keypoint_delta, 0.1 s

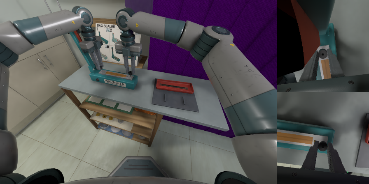R -49 336 480, 0 100 0, 96 0 -29, 25. L -256 336 542, 0 100 0, 30 0 95, 26. Base. Camera 449, 0 74 68, 100 0 0

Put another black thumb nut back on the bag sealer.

R501503501522500493474500507 L500503502492501474508500523
